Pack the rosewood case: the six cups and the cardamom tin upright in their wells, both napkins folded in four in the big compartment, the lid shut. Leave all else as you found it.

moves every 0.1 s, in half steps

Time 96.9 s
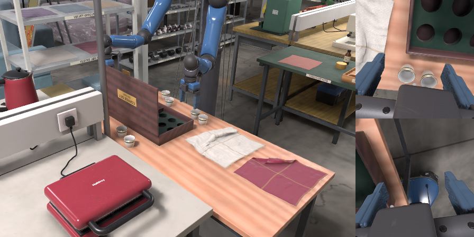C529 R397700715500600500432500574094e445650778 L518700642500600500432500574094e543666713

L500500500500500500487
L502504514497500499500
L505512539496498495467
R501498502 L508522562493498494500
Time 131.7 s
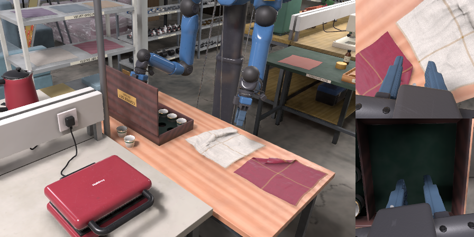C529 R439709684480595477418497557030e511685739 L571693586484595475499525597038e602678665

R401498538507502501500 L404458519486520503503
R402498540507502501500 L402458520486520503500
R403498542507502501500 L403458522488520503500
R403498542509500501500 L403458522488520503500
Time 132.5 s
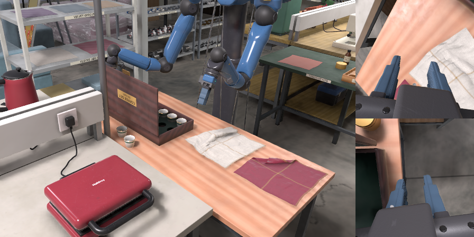C529 R395709701479597488419489558030e480677731 L528674595471588463526545585046e585673664

R406496545506500500500 L405458521486520503504
R435496557510500492500 L403456522488520503500
R473496571513502480500 L403456522488520503500
R510494567513502473500 L403456522489520500500
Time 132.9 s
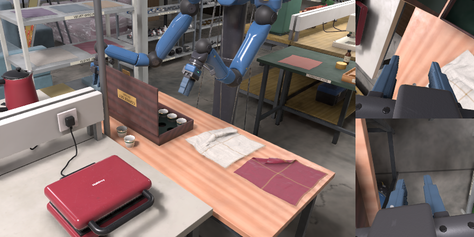C529 R381708714487599495418492557030e465669732 L506664600463584459538553576050e573668663

R534492551509500475500 L406456523492520497500
R531496528506500483500 L408458524496520491500
R515498509 L411460525498520486500
L415472519500518485500
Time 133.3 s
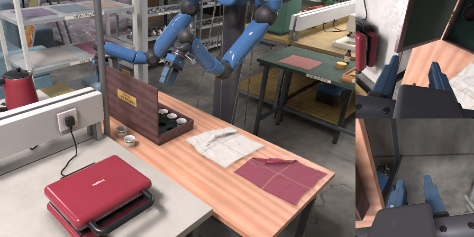C529 R386707722500600500418500557030e462668734 L486655605463585462553553567050e558656662

L425490511501514487500
L445516498501510493500
R500498500 L471536486499504498500
L486542482
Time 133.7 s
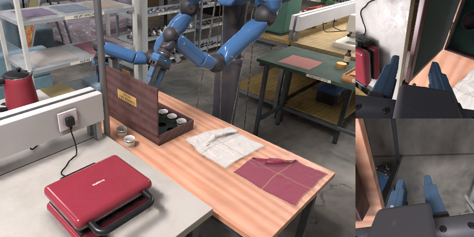C529 R386708721500600500418500557030e462668734 L473658605467588465561548563050e551648661

L491536484
L494522490
L497508497
hold
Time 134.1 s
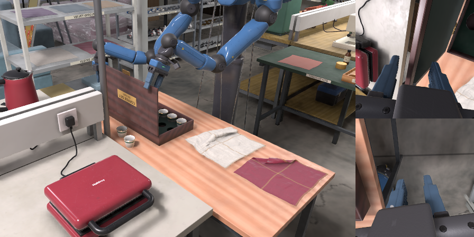C529 R386707721500600500418500557030e462668734 L471663603467587465561549563050e551649661

hold
hold
hold
hold
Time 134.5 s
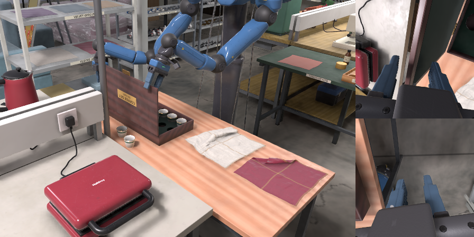C529 R386707721500600500418500557030e462668734 L471663603466587465561549563050e551649661

L502498499
hold
hold
L518502518497500503492
R502498499 L537504537492500507484
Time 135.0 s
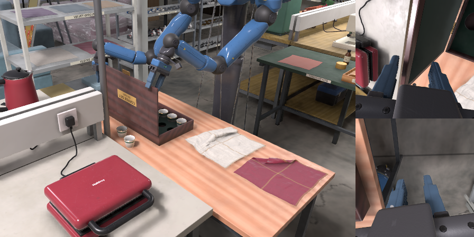C529 R386707721500600500418500557030e462668734 L474663606465586463560551562051e553651662

L545506547491500510500
R503498501 L548508550491500510500
L552516554489500509500
L556526559487500510500
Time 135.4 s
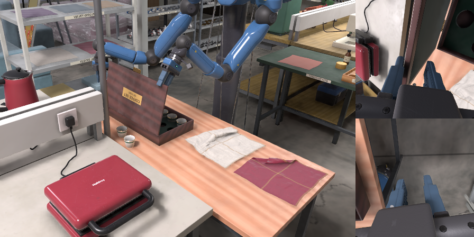C529 R386707721500600500418500557030e462668734 L485666617458579456555561557035e564665671

L559534560487500512500
L559540560488500513500
L556548559488500513500
L552554554486500512500
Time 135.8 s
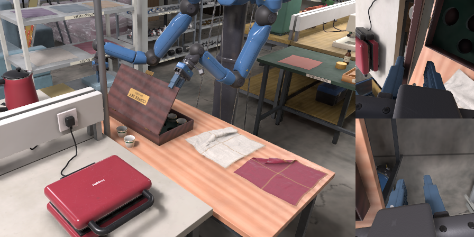C529 R386707721500600500418500557030e462668734 L497675630450570449549571551034e583679685

L549560551486500512500
L546564548486500512500
L541568544487500512500
L537574539489500511500
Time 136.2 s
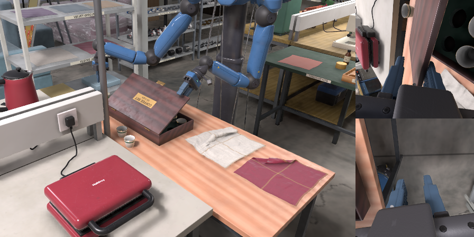C529 R386707721500600500418500557030e462668734 L507690640444560442542580543035e607685697

L532574532491500510500
L526572526
L518558518499500503500
L512542513498500501500
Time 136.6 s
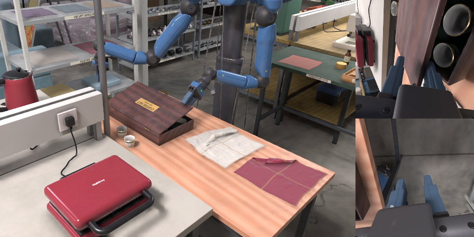C529 R386707721500600500418500557030e462668734 L512704645442555440538583540035e622685701

L508534510498500501500
L507532508
L507532506
L507528506498500501500
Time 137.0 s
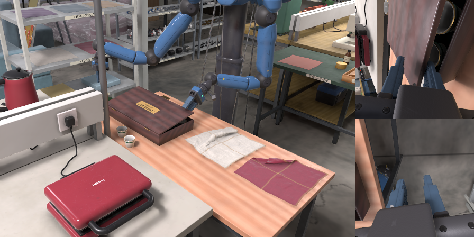C529 R386707721500600500418500557030e462668734 L514711647442555440538584539035e625684702

L503516503
hold
L500500500
hold
R503500497
R513500473498500501500
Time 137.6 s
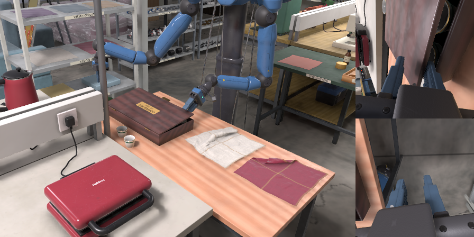C529 R386707721500600500418500557030e463668733 L514713647442554439538584539035e626684702

R526502446494502500500
R538504424492504501500
R544506411492504501500
R546504406492504501500
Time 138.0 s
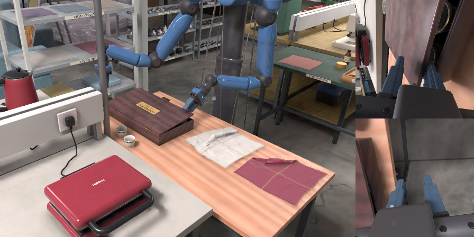C529 R392708708499600495419502559030e468671729 L514713647442554439538584539035e626684702

R547502408490506502500
R547502408489506500500
R546502406489504500500
R546502406490504502500
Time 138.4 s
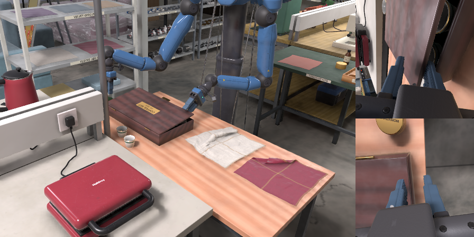C529 R404709685498599488422506562030e475674724 L514713647442554439538584539035e626684702

R547500408490504502500
R546500406489504500500
R546500406489504500500
R547500408490504502500
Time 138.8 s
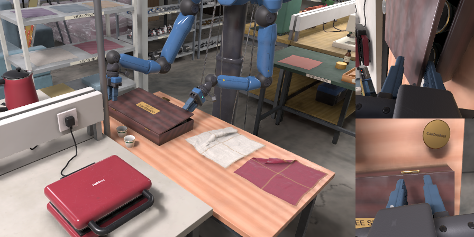C529 R414709664496598481424510564030e480675718 L514713647442554439538584539035e626684702

R547500408490504502500
R546500406489504500500
R544500407489504500500
R544502407490504502500
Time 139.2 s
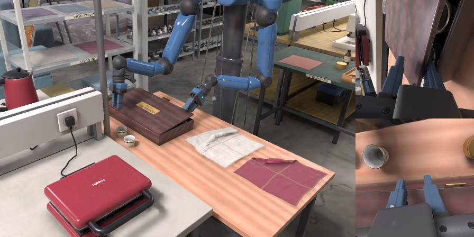C529 R424709643494596474426514566030e483674712 L514713647442554439538584539035e626684702

R545502408490504502500
R545506408490504502500
R545510408490504502500
R546514410490504502500
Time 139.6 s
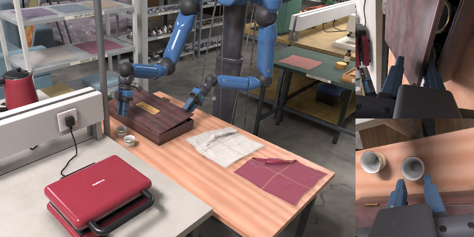C529 R434711622492594468428517567030e486672704 L514713647442554439538584539035e626684702

R543518415489504500500
R535516427492504501500
R526514446494504500500
R513508473
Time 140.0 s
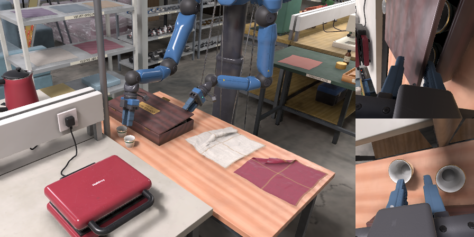C529 R442715606490592462430520568030e488669697 L514713647442554439538584539035e626684702

R504502494
hold
hold
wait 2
R498500501
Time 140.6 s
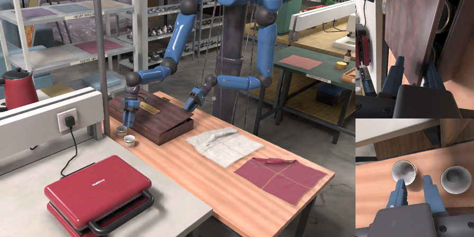C529 R443715605490592462430521568030e488669696 L514713647442554439538584539035e626684702

hold
R498500501
hold
hold
hold
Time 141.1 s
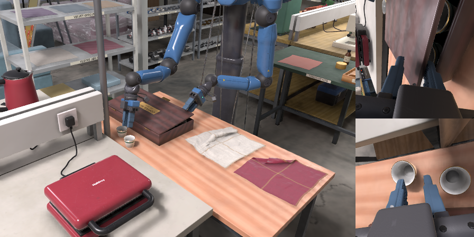C529 R442715605490592462430521568030e488668696 L514713647442554439538584539035e626684702

R501520487
R501540476
R500548474
R499546477
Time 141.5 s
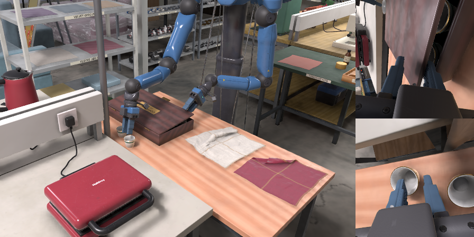C529 R442724601491592462430521568030e487666693 L514713647442554439538584539035e626684702

R497538482
R497530488499500503470
R499518492
R500508496500500500500
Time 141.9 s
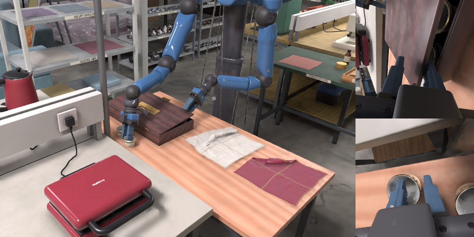C529 R442729598490592462430520568030e486663690 L514713647442554439538584539035e626684702

R499502498
hold
hold
hold
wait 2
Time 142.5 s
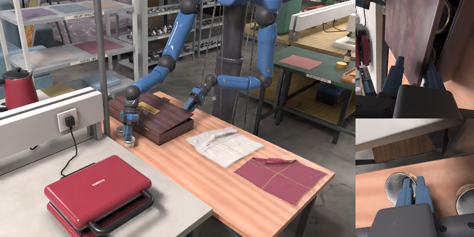C529 R442730598490592462430521568009e486663689 L514713647442554439538584539035e626684702

R501470502
R506440500500498500500
R531432492500492500500
R561440486500486500500
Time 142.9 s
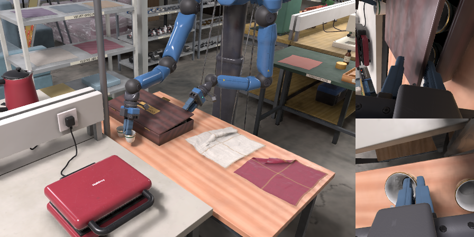C529 R445720597491592461428521566009e488664690 L514713647442554439538584539035e626684702

R583454481500482500500
R596466476502478499500
R604482475502476499500
R606492474500476500500
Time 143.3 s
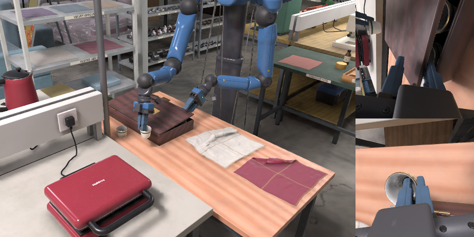C529 R465712592497592461418520554009e495666690 L514713647442554439538584539035e626684702

R604498475499476498500
R604502475499476498500
R602512476500476500500
R601522477500478500500
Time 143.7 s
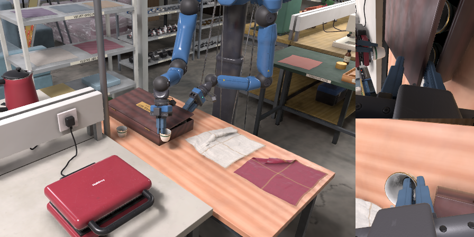C529 R485712587503592461411520540009e503666687 L514713647442554439538584539035e626684702

R595534479499478498500
R587546480499480498500
R563550485500486500500
R538548493500492500500
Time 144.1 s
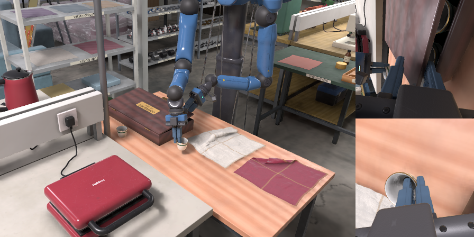C529 R507722582510592462405520525009e509664684 L514713647442554439538584539035e626684702

R516540498
R503532501498498501513
R498518501
hold
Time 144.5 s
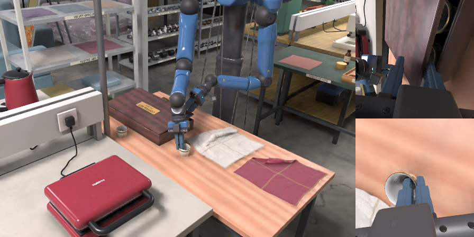C529 R509730582510592462405520523009e510664683 L514713647442554439538584539035e626684702

R500502500
hold
hold
hold
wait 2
